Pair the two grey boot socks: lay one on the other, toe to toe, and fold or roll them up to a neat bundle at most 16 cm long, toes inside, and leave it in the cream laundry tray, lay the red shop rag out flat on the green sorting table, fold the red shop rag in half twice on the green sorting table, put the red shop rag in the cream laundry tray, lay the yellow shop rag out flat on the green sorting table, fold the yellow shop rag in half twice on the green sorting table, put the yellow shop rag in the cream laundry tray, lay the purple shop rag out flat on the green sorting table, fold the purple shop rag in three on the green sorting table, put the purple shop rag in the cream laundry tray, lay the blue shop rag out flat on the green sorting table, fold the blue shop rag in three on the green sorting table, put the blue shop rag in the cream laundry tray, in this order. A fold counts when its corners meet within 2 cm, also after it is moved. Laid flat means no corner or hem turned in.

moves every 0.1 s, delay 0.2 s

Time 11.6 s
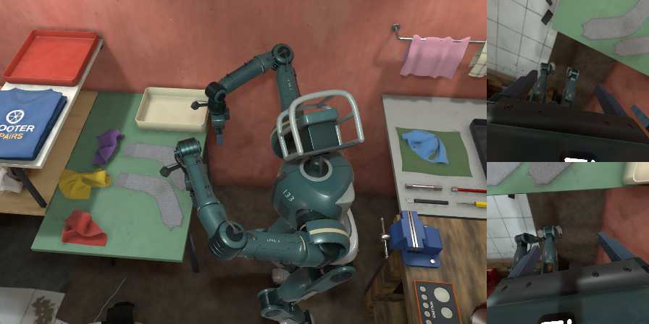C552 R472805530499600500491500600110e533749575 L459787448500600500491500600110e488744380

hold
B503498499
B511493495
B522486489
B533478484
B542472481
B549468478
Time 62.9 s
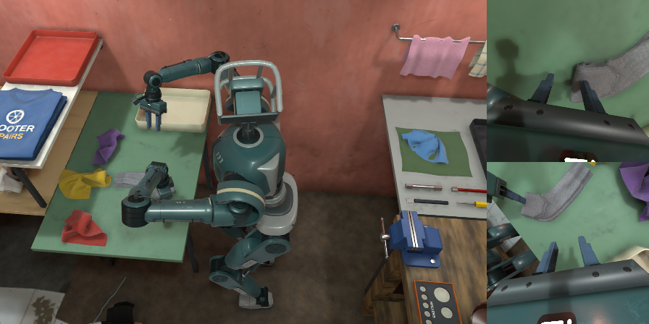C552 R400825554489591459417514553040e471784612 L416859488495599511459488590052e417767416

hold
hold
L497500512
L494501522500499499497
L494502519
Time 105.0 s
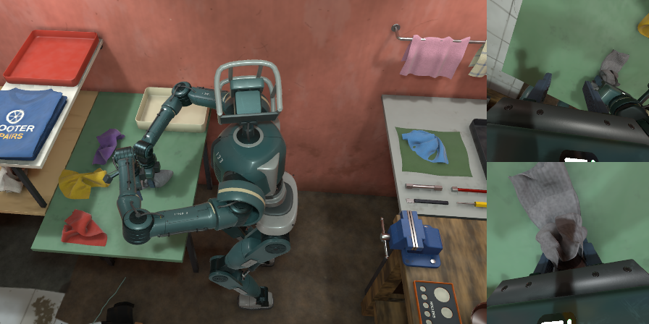C552 R398865513500600500500500600046e434796577 L398825472500600500473500596061e421763401

hold
hold
hold
R500499500500500500497
R500497500500500500496
R500492500
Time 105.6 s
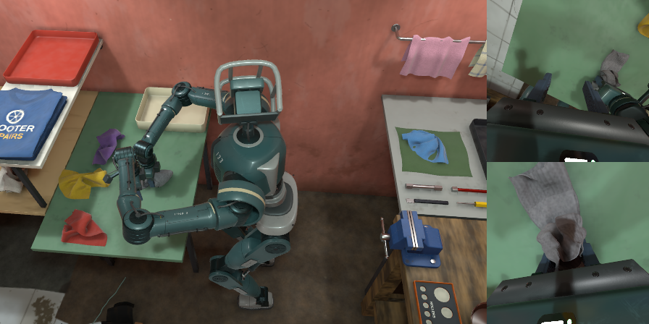C552 R398865513500600500500500600038e434796577 L398825472500600500473500596061e421763401

R500487500500500500503
R500482500
R500480500
R500480501
R500480503
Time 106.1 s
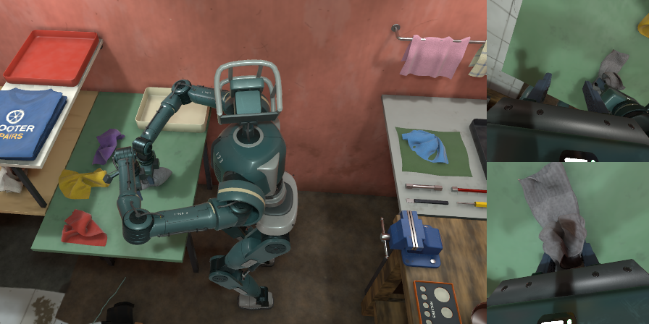C552 R398858513500600500500500600040e434794578 L398825472500600500473500596061e421763401

R501479505
R501478507
R501477510
R502477513e505485510
R501475515
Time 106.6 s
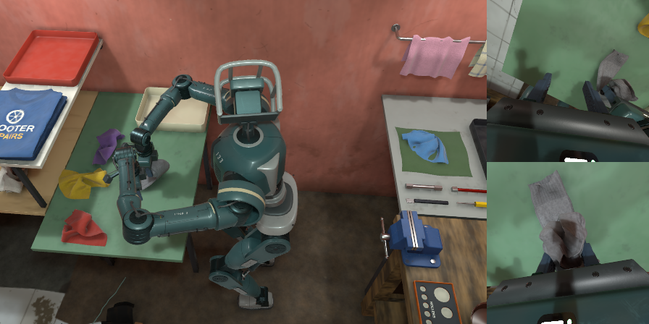C552 R398847516500600500500500600040e435789580 L398825472500600500473500596061e421763401

R501473517
R501479513501500500500
R501490506
hold
hold
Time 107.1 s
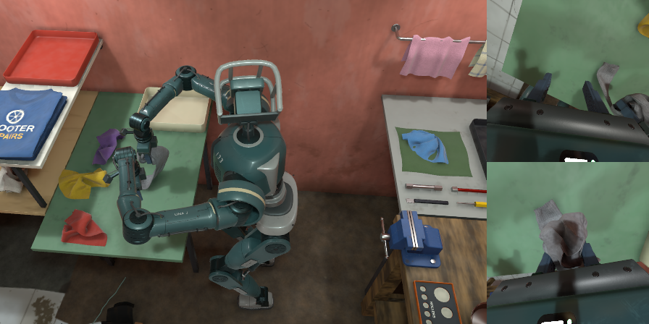C552 R399835523499600500500500600040e438782586 L398825472500600500473500596061e421763401

hold
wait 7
R500488504500500500497
R500476509500500500505
R500471512
R500474513500500500497
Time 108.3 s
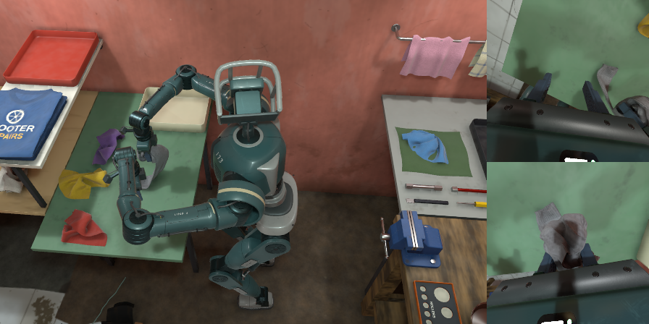C552 R399832524499600500500500600035e438781586 L398825472500600500473500596061e421763401

R499476515
R500479517
R500480520
R499481524
R498482528e513490512
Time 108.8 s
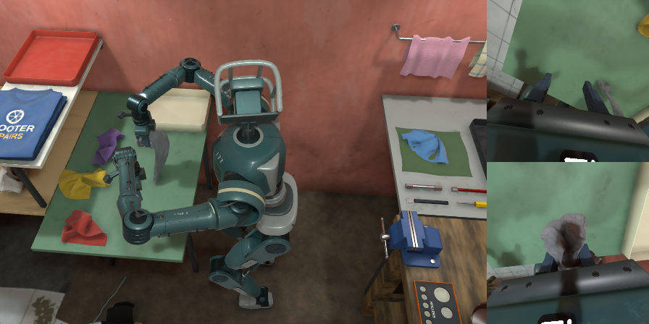C552 R399819532499600500500500600032e442776591 L398825472500600500473500596061e421763401

R499483531
R499484533
R499485534
R499487535
R499489535
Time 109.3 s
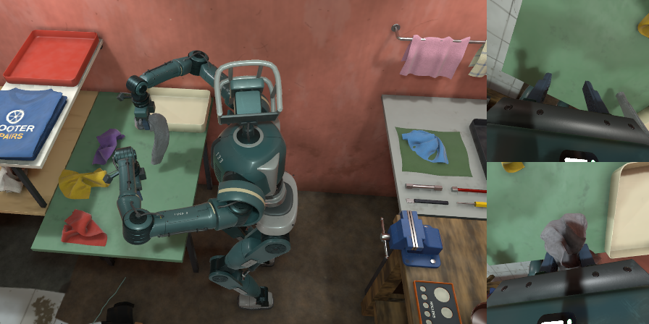C552 R398810548499600500500500600032e449772598 L398825472500600500473500596061e421763401

R499491535501500499500
R499493535
R500494534502500500500
R501494535503500500500
R500495535503500500500e512496507
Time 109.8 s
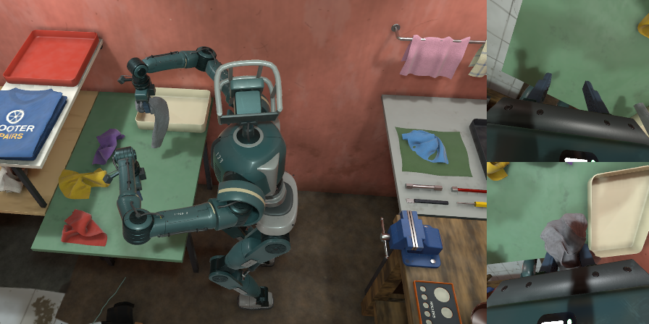C552 R397804567500600501500499600032e457772604 L398825472500600500473500596061e421763401

R500495536503500500500
R501496536503500500500
R501497535503500499500
R500497535503500500500
R500497533503500500500
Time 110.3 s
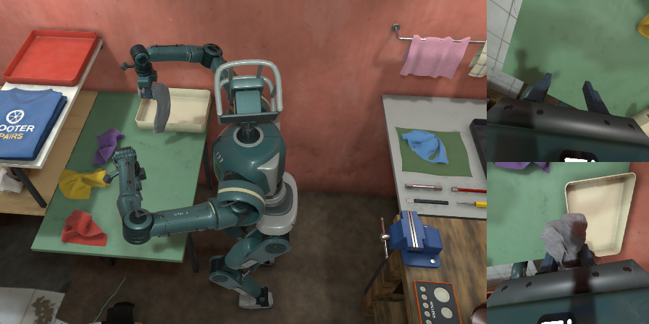C552 R397802586500600506500494600032e463771608 L398825472500600500473500596061e421762401

R501498532503500500500
R501500531504500500500
R500502531504500500500
R500504532504500500500
R500507530505500499500
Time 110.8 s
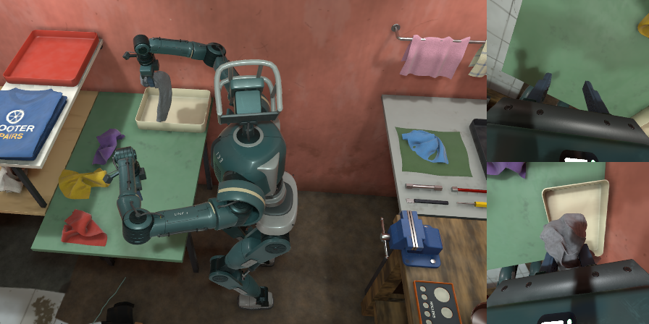C552 R398801603500599512500488599032e466771610 L398825472500600500473500596061e421762401

R500507528505500499500e503499501
R500506521504500500500e502497501
R500503514504500500500
R500502506503500500500
hold
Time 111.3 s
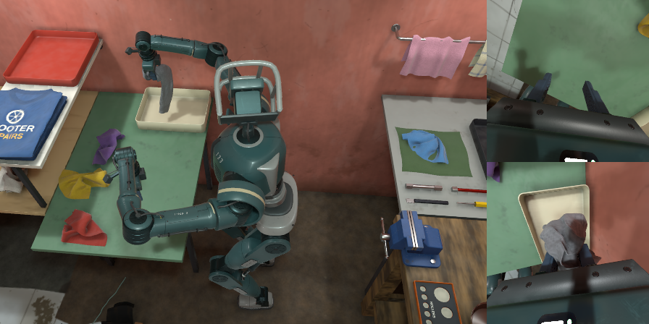C552 R398805617501598519500481598032e468772610 L398825472500600500473500596061e421763401

R500500500
hold
hold
hold
hold
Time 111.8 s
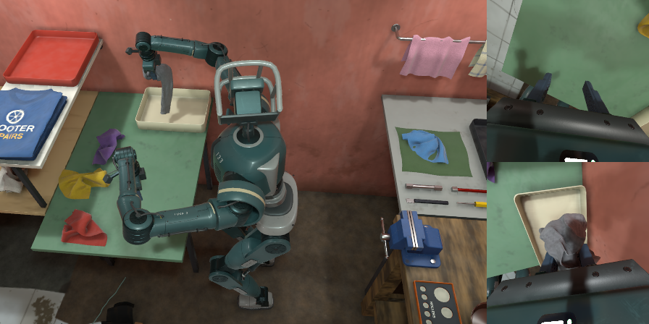C552 R398805618501598521500479598032e468772610 L398825472500600500473500596061e421763401

hold
hold
hold
hold
hold
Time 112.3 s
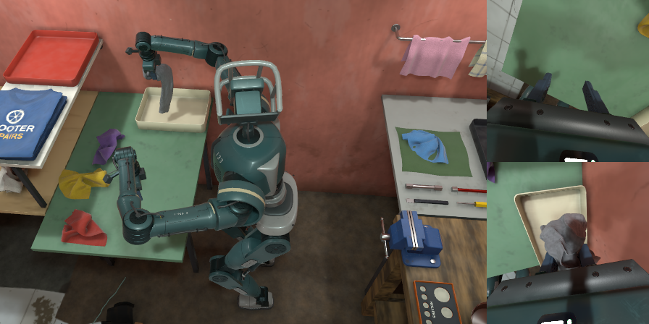C552 R398805618501598521500479598032e468772610 L398825472500600500473500596061e421763401

hold
hold
hold
hold
R515501500500493499500
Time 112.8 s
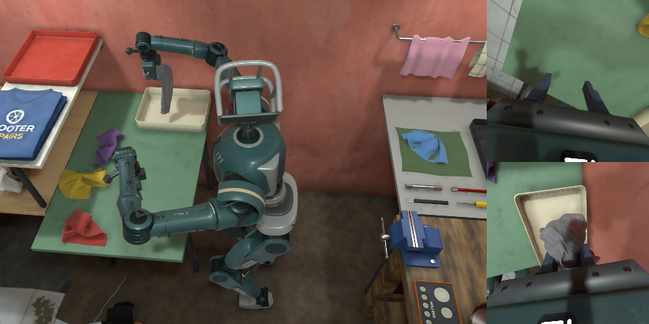C552 R398805618501598521500479598032e468772611 L398825472500600500473500596061e421763401

R529502500500486497500
R535503501500484496500
R532504501499483496500
R527506501499483496500
R523507502499483496500
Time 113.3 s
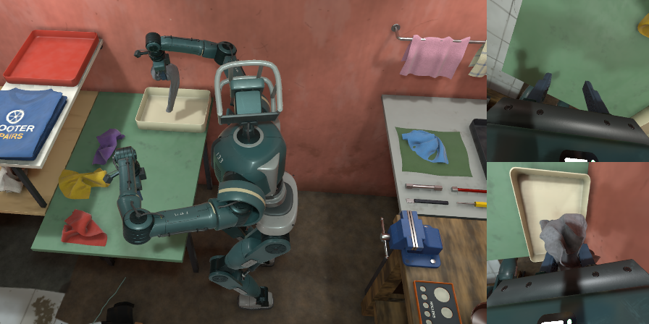C552 R409806619501598521481479596032e477774614 L398825472500600500473500596061e421763401

R519507502500483496500
R515507503500484496500
R510508504500488497500
R507510504499493498500
R504512505499497499500
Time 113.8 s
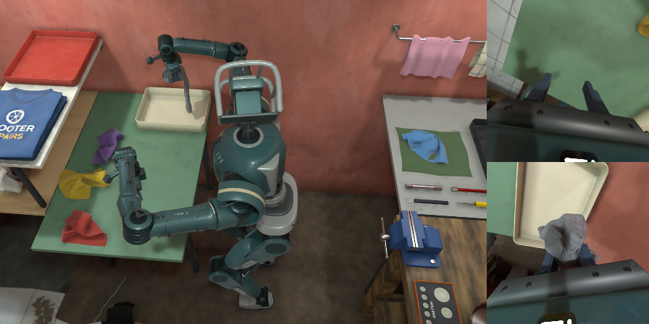C552 R419809620501598521451482585032e489777617 L398825472500600500473500596061e421763401

R503513506
R502513505
R500512502
R497511501
R494510501
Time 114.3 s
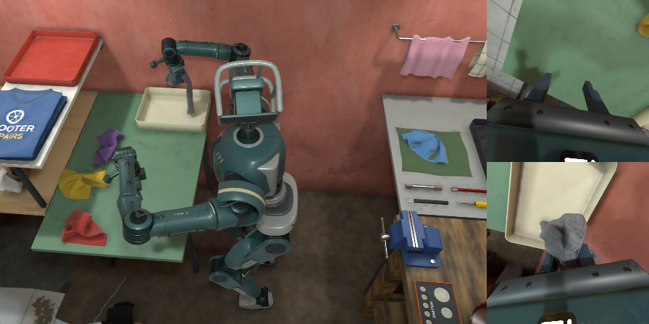C552 R421816623501598521447483583032e493778618 L398825472500600500473500596061e421763401

R490509501
R487508501
R485508501
R485508501
R484508501
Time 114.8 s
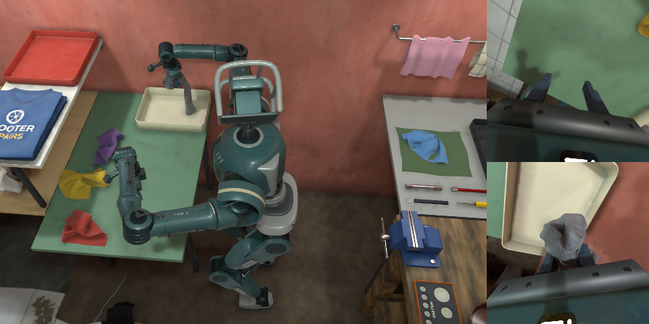C552 R416821623501598521448483583032e490779617 L398825472500600500473500596061e421763401

R485509501
R486509501e488497497
R487510501
R487510500
R487513500
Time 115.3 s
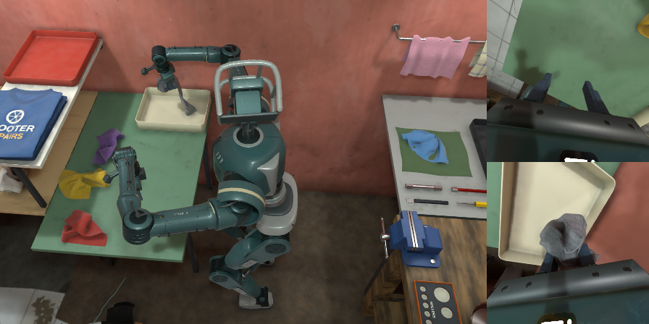C552 R408826624501598521448483583032e483778616 L398825472500600500473500596061e421763401

R486513500
R486513500
R487513499
R488513499
R489512500
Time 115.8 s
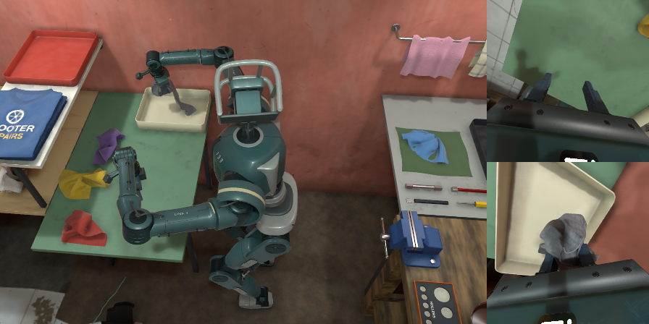C552 R401832623501598521448483584032e476779614 L398825472500600500473500596061e421763401

R490510500
R493506500
R496504499
hold
hold
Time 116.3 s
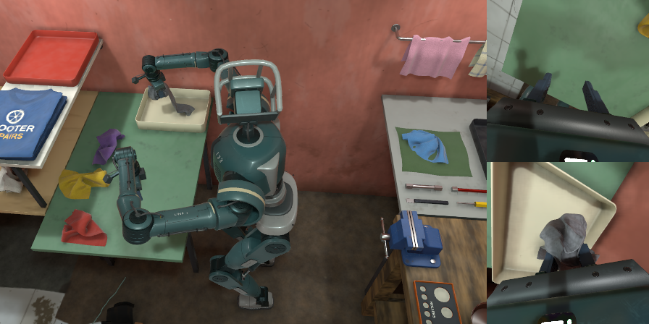C552 R396837623501598521448483583032e470781612 L398825472500600500473500596061e421763401

hold
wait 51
R497505500
R495510499
R497511499
R500508499500501500500
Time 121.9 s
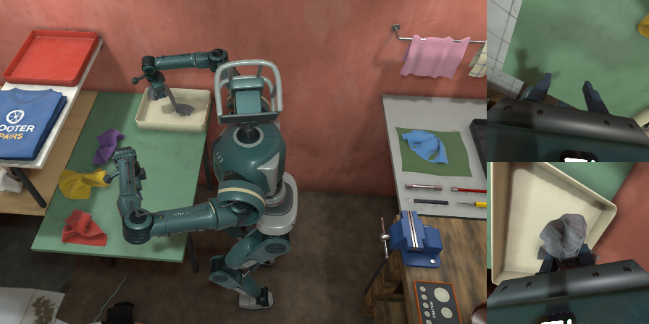C552 R396838623501598521448483583032e470781612 L398825472500600500473500596061e421763401

R506505498500504501500
R511504498499505501500
R516503498499506501500
R519503498499506502500
R519504498499506502500
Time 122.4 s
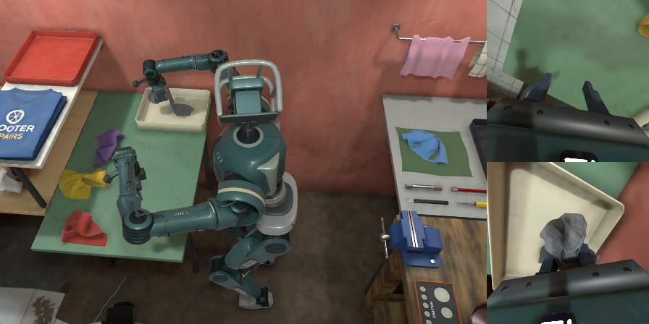C552 R397843622501598520452483586032e471782612 L398825472500600500473500596061e421763401

R517505499499506501500
R515506499499508501500
R513507498498509501500
R513509498498509502500
R513511499498509502500
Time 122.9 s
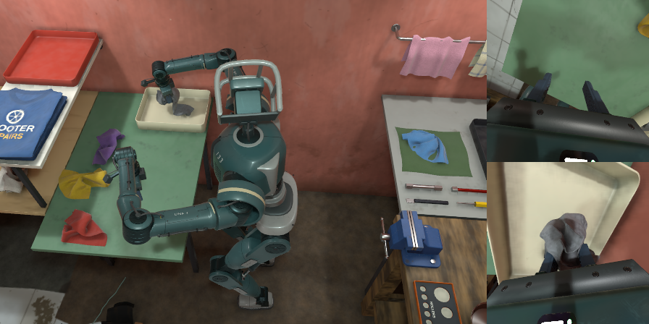C552 R407845622501598519463483591032e480783615 L398825472500600500473500596061e421763401

R512512500498510502500
R511512499498510501500
R510513499497509501500
R509513499497509501500
R509513499497509501500
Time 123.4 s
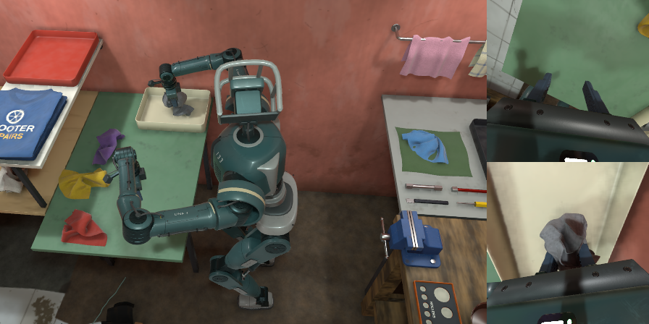C552 R413851621501599515480485597032e486784617 L398825472500600500473500596061e421763401

R509513499497509501500
R507511500496509502500
R505508500497509501500
R502504500498506501500
hold
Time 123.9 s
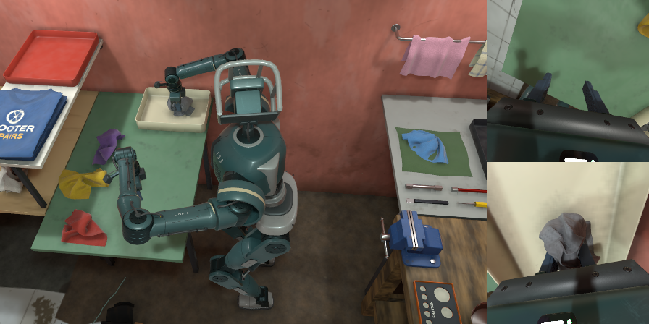C552 R418857621500600509497491600032e490784617 L398825472500600500473500596061e421763401

hold
hold
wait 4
R502503499499500500500
R504505498498500500500
R506506498498500500500
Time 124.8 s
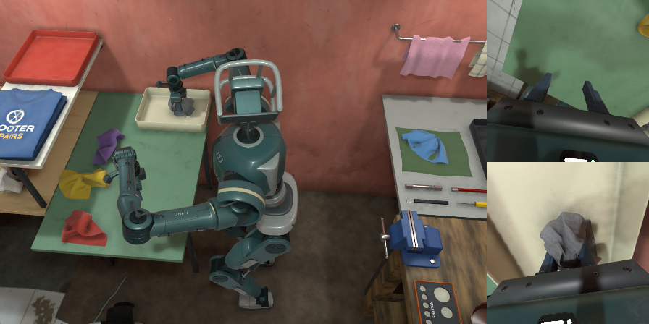C552 R418858621500600507502493600032e490784617 L398825472500600500473500596061e421763401

R507504498498500500500
R508503499498500500500
R509502500498500500500
R509501500498500500500
R509501501498500500503
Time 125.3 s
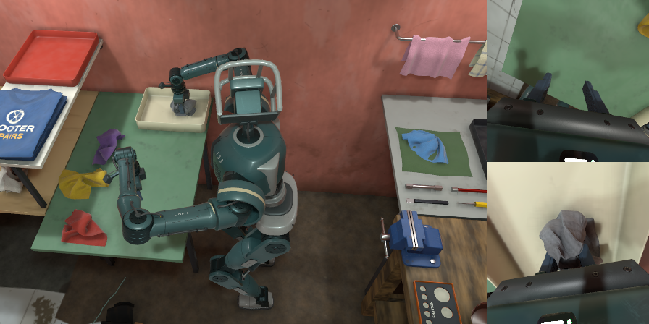C552 R422861620500600503502497600032e493784618 L398825472500600500473500596061e421763401

R508501501498500500500
R506501501498500500507
hold
R500500500500500500508
hold
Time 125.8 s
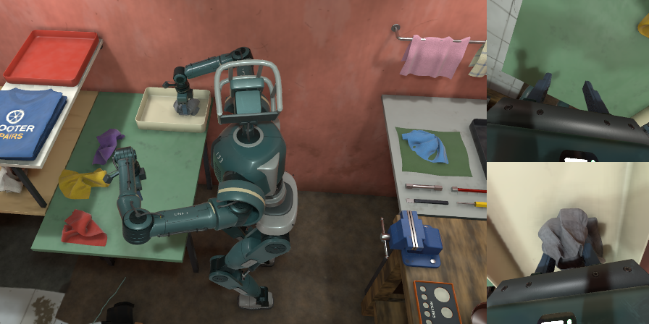C552 R426861620500600500502500600042e497784618 L398825472500600500473500596061e421763401

R500500500500500500508
hold
R500500500500500500508
hold
R500500500500500500508
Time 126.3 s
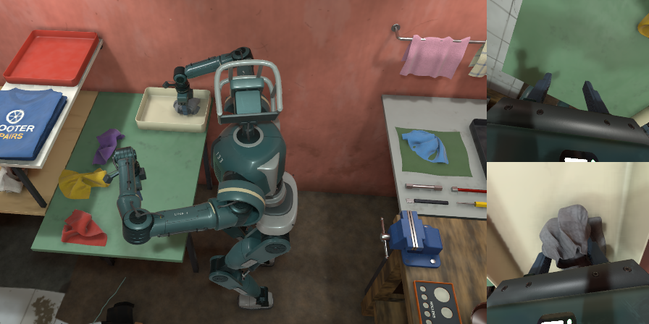C552 R426861620500600500502500600063e497784618 L398825472500600500473500596061e421763401

hold
R500500500500500500508
hold
hold
hold
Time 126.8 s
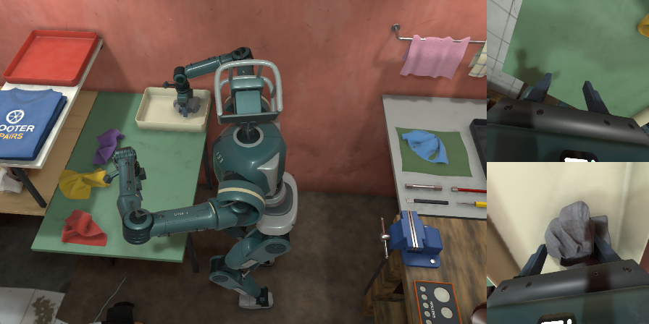C552 R426861620500600500502500600083e497784618 L398825472500600500473500596061e421763401

hold
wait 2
R500493500500500500503
R500486500
R500482500
R500481500
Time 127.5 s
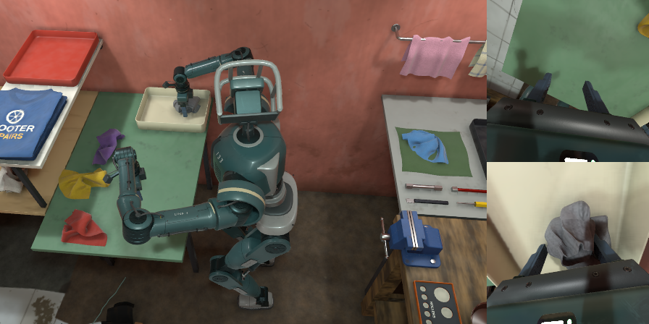C552 R425860620500600500502500600084e497783618 L398825472500600500473500596061e421763401

R500479500
R501478500500500500503
R500476500
R499475499
R499473496
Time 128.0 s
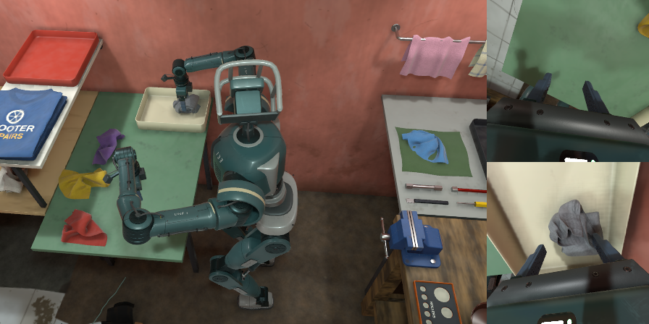C552 R426849620500600500502500600089e499782618 L398825472500600500473500596061e421763401

R499472494
R499470492
R498471492
R499481494
hold
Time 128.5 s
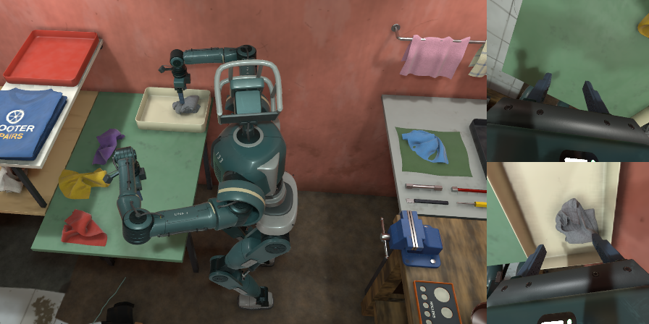C552 R425835618499600500502500600089e500781618 L398825472500600500473500596061e421763401

hold
hold
hold
hold
hold
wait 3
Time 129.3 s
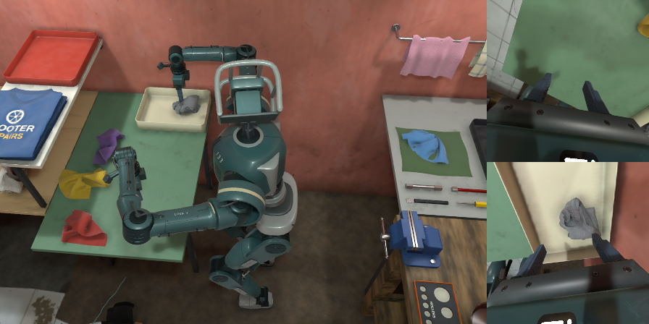C552 R425830616500600500502500600089e500780618 L398825472500600500473500596061e421763401

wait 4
R499501500500507500495
R498502500500514500489
R498503500500517500500
R498502500501518500491
R498502500501518500500
R499502500500517500494
R499502500500517500500
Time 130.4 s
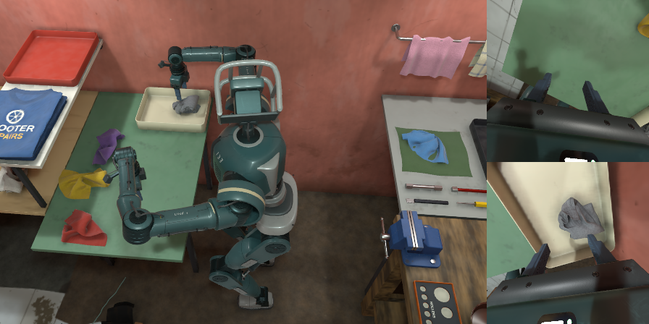C552 R424831616500600500525500597071e499781618 L398825472500600500473500596061e421763401

R499502500500517500493
R498502500500517500500
R498502500500517500494
R498502500500517500500
R499502500500517500494
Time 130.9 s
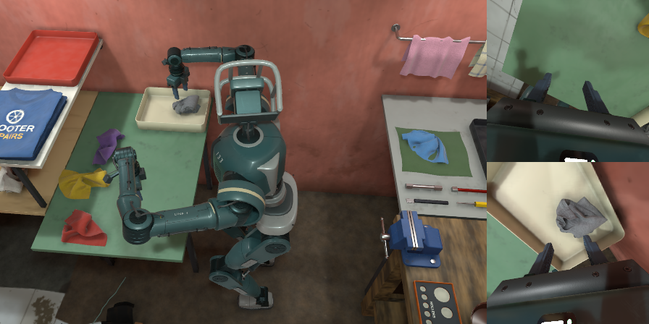C552 R423832616500600501554500584058e498781618 L398825472500600500473500596061e421763401

R499502500500517500500
R498502500500517501493
R498503500500517501500
R499503500500517500494
R498502500500517500500
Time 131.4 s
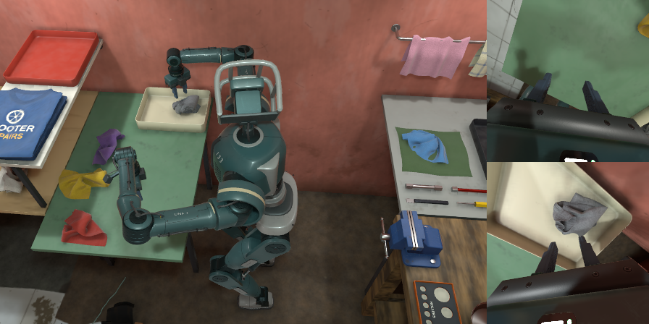C552 R422833616500600500578500563039e497781618 L398825472500600500473500596061e421763401

R498501500500517500494
R498502501500517500500
R499502501500517500493
R499502500500517500500
R499502500500516500500
